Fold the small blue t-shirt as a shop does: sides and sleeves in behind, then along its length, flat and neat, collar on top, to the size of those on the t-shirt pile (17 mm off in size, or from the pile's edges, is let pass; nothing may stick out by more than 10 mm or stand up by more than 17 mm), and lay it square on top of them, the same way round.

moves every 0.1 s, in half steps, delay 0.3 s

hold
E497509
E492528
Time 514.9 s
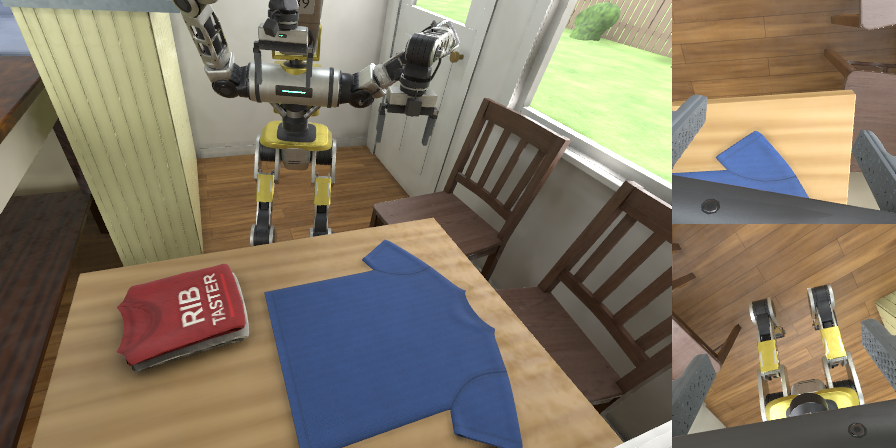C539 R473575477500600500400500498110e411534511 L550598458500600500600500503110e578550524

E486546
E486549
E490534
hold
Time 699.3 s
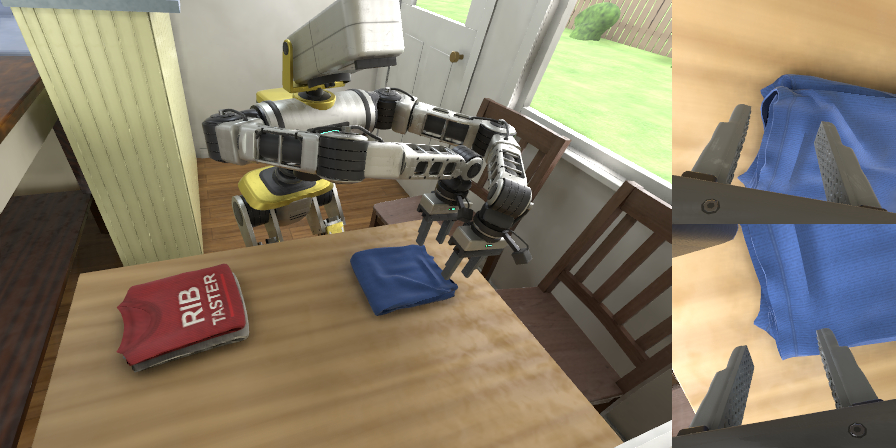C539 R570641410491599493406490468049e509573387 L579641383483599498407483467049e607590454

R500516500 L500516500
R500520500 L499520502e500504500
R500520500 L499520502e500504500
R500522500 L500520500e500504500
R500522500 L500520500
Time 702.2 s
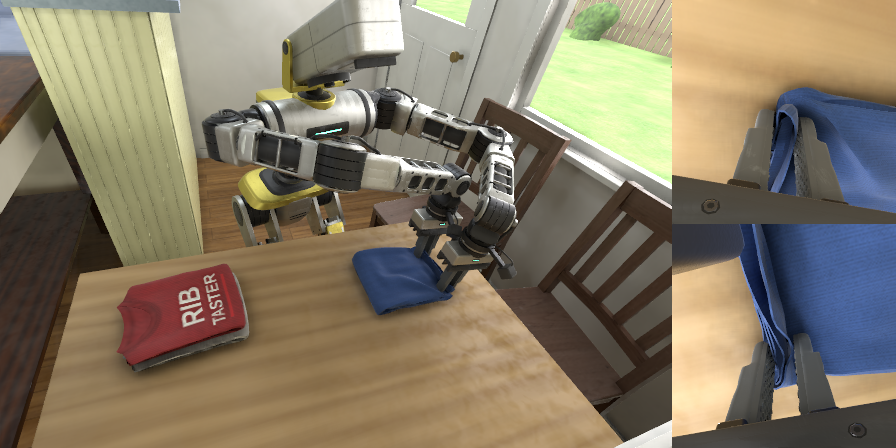C539 R567651409491599493406490468016e508577384 L576651383482598497407482467017e606594453

R495504497 L494504498
R495504497
R495504497
L498506499
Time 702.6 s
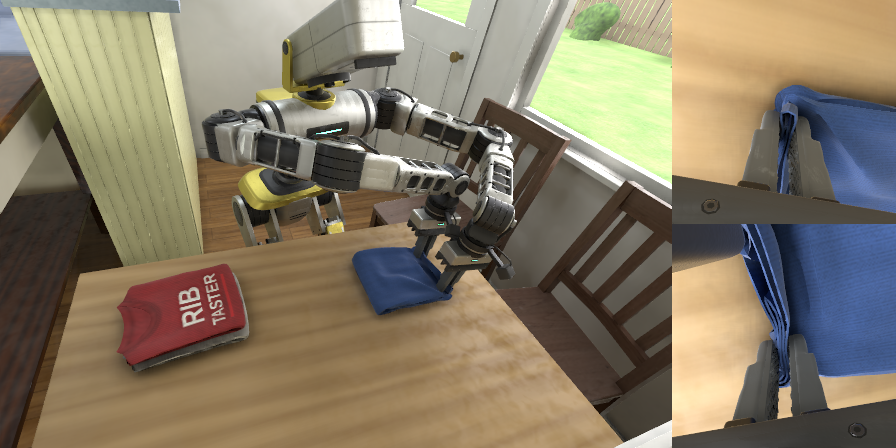C539 R566651408492599493406490468010e507576384 L575651382482598497407483467009e606594452

L498506499500500500496
R498504499500500500495
R498504499500500500495
hold
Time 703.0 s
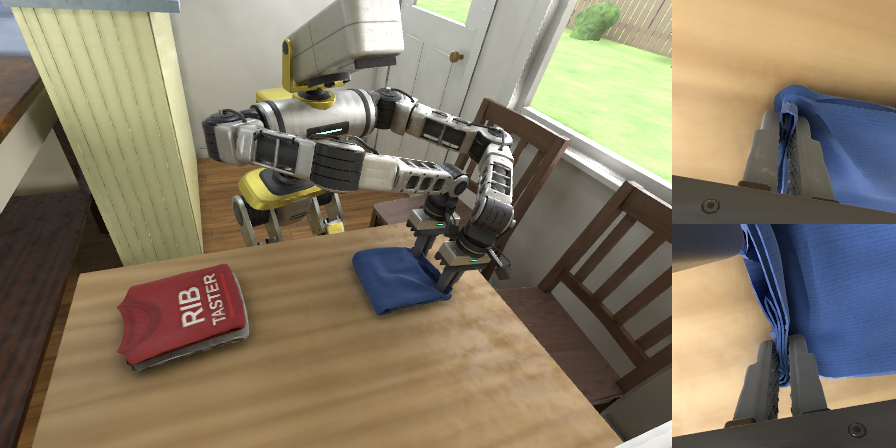C539 R565651408492599493406490468010e507576383 L574651382483598497407483467009e606594452

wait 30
R498500499 L499500502
R497494498 L497494501
R494486498 L496488499
R494482498 L497484498
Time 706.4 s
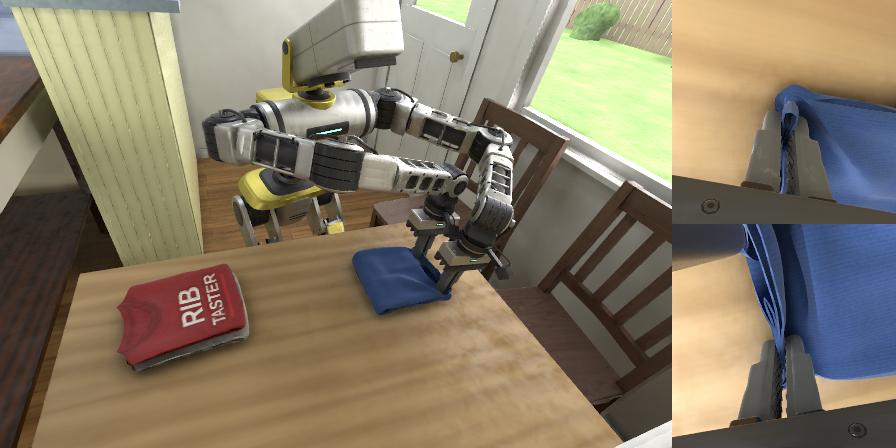C539 R565651408492599493406490468006e507576383 L574650382483598497407483467007e606594452

R497478498499500502490 L497480498
R497476498 L497476498
R496476499 L496476499
R496478499 L496476499
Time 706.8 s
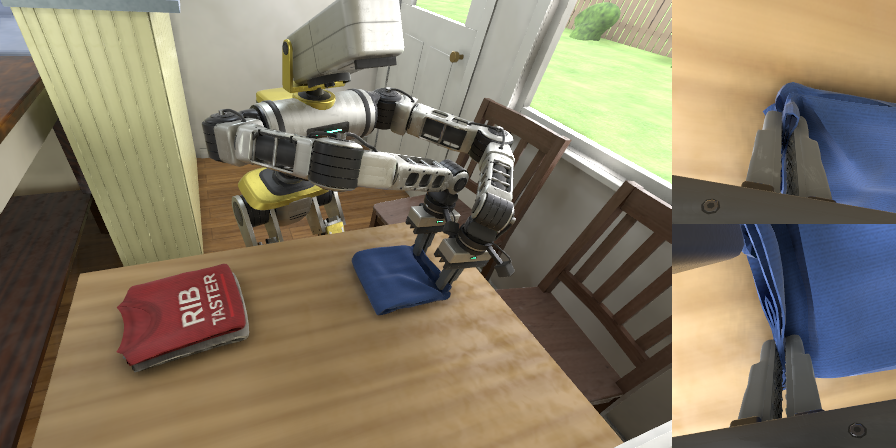C539 R564648408492599493406490468005e506574382 L573648382483598497407483467006e606593452

R497478498 L497478498
R497480498 L497480498
R497482501 L497482498
R497486501 L498486499e501488498
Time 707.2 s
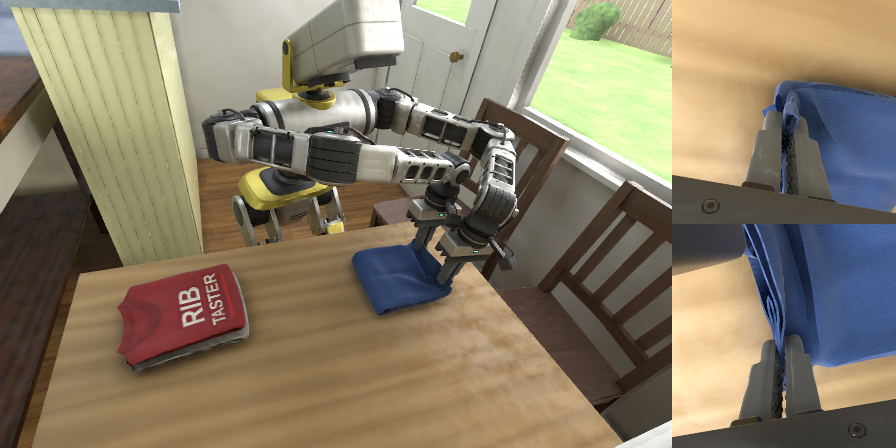C539 R564643407491599493406489468005e505571382 L573643382483598498407483467006e606591451

R498492499 L500492500e499490502
L500498500e500496500
hold
hold
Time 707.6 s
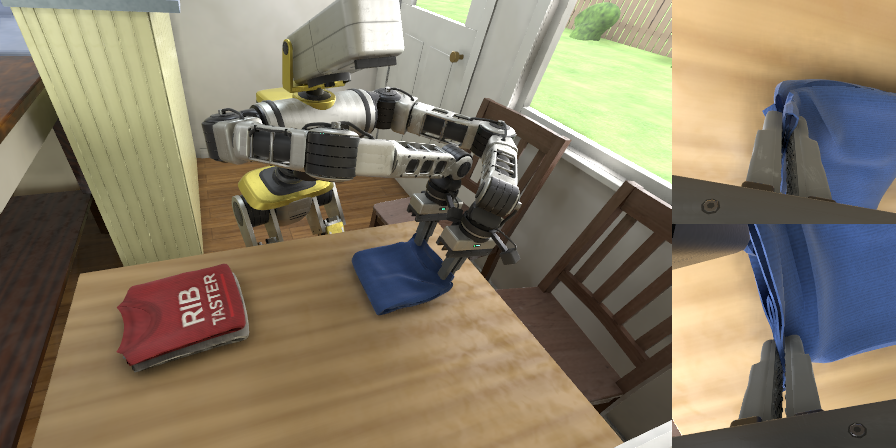C539 R563639407491599493406489468005e504569381 L572639381483598497407483467006e605589451

R498492499 L498492499
R494482498501500498500 L495482497501500498500
R491476499 L492476497502500497500
R489476498501500498500 L489476498502500497500
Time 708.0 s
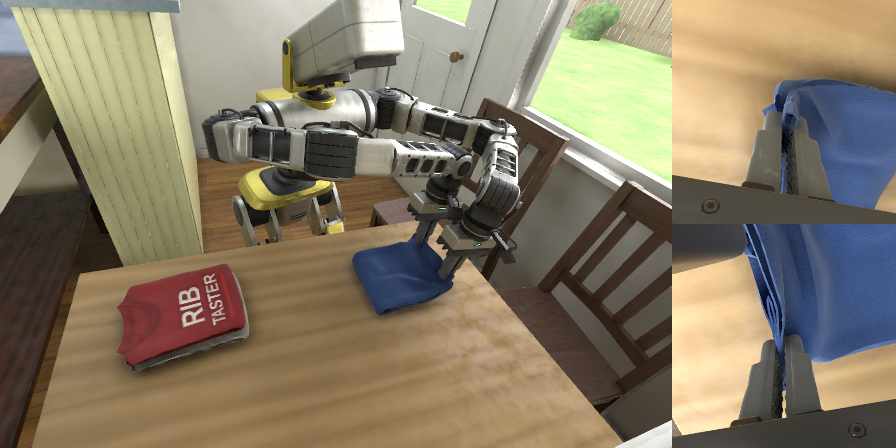C539 R563639407491599493406489468005e504569381 L572639381483598498407483467006e605588451

R489474495501500498500 L489474498
R487472494 L487472494499500497500
R486472496501500498500 L484472495501500496500
R484472495 L483470493
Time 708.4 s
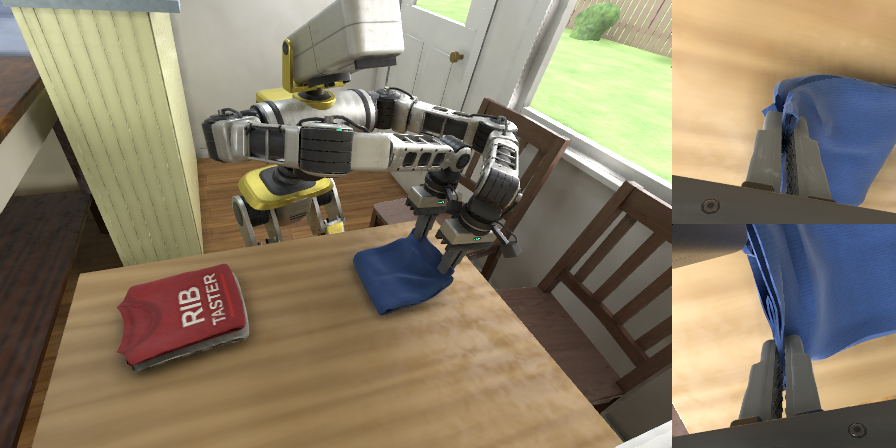C539 R561634407493600493406491467005e501567380 L570634381485599499407485467006e604586449

R480470494501502498500 L481470492502500497500
R478470493 L481470492
R477472492501500498500 L478470493502500497500
R477472492 L477472492e483478482
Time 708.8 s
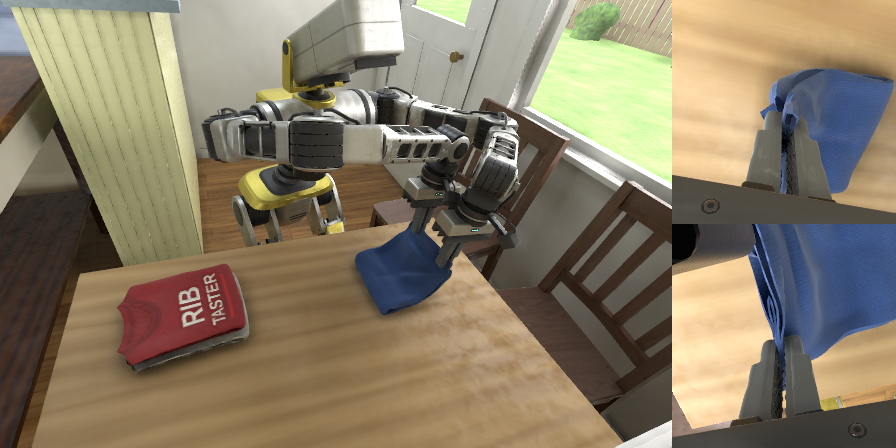C539 R558627405494600494406492467005e498563377 L567627379487599499406487467006e602583446

R475472491501500498500 L473472490499500497500e484478485
R472472491 L472474491501500496500e480476482
R471474490 L471476490e478482478
R471476490501500498500 L471476490502500497500
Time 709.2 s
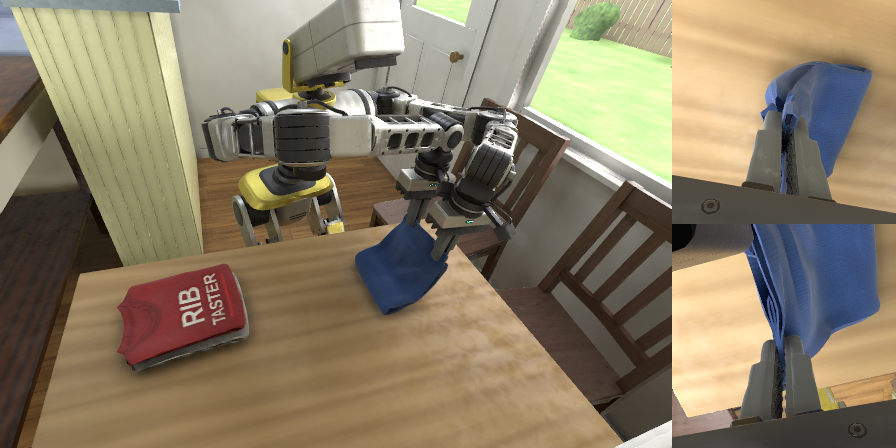C539 R553621404496600495406494468005e492559374 L562621378489599500406490467006e599579442

R471480490 L472478489
R469480489501500498500 L469480489499500497500
R469482489 L469482489501500496500
R469484489501500498500 L469482489
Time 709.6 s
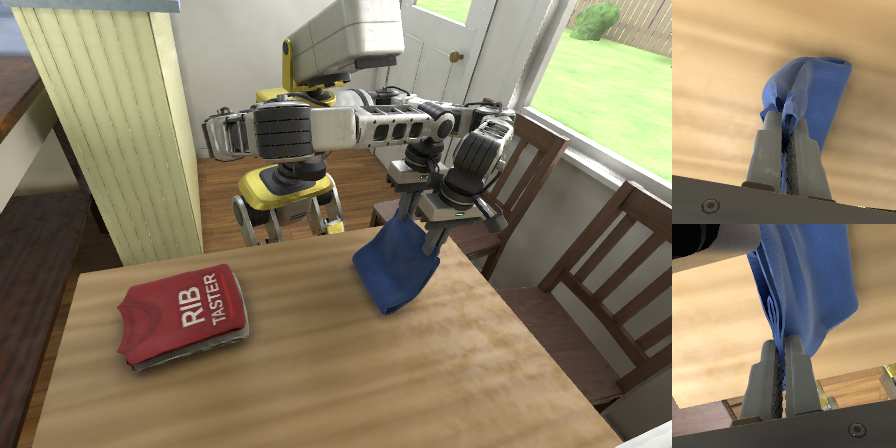C539 R547616401497600495406496467005e486556371 L556616376492600501406493467006e595575438

R469486489e464488489 L469486489502500497500
R469486489 L469488489
R471488490501500498500 L469490489501502496500
R472492491 L472490489
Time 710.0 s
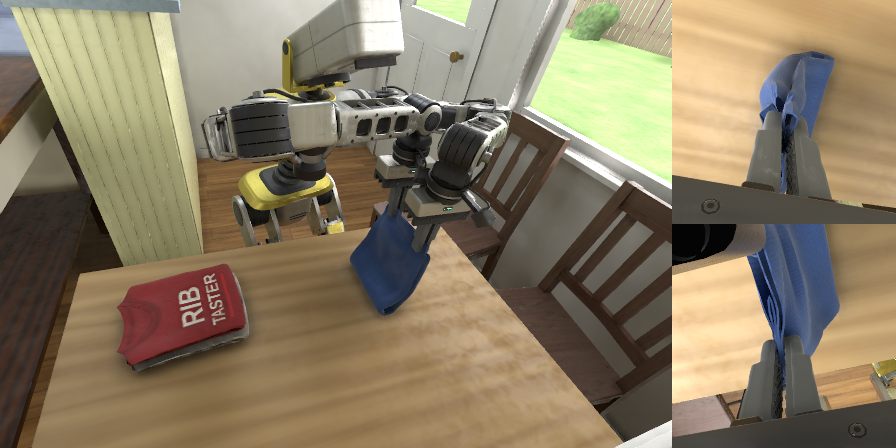C539 R540612399498600496406497467005e478555368 L549612373494600502406495467006e589572434

R473494490501500498500 L473492490499500497500
R475494491 L475494491501500498500
R477496492499500497500 L477496492502500497500
R478496493 L480496494
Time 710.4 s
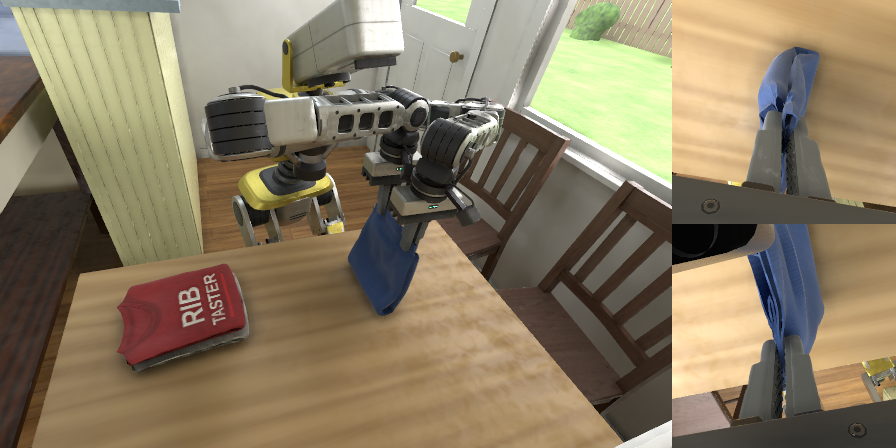C539 R534610397500600497406498467005e471553365 L543610371497600502405498467006e583570429

R486490496 L486492496499500497500
R496482499 L494484498e492484502
R500480500 L498480499
R500480500 L500480500
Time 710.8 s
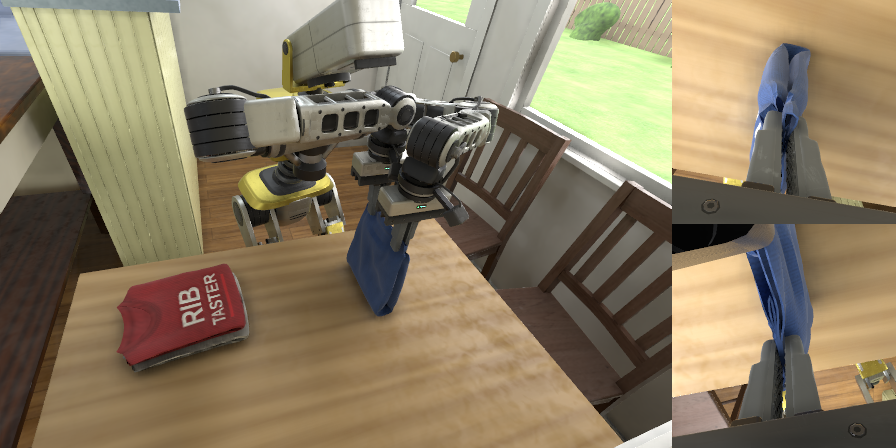C539 R529609395501600496406500467005e465553363 L538609369498600503405500467006e578569426

R498482499 L500482500
R498482499 L498482499
R500488500 L498488499
L500496500
